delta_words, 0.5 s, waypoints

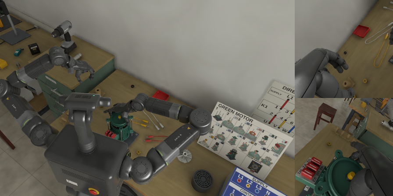R -106 1024 728, -11 98 -14, -85 -2 53, 96, tips -1 -7 121, 26 138 103, 5 109 126, -13 108 121, -37 120 88. L -296 874 895, 0 100 1, -81 0 -58, 42, tips 15 -18 124, 24 -75 125, 6 -76 126, -10 -40 66, -21 -39 59. Base. Camera 1225, 4 75 66, 100 -5 0

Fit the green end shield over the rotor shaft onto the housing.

R down 12 tipaway 0t499522503i500499500m500483502r501485503 L right 0 open 1t500501500i500501500r500500500l500500500
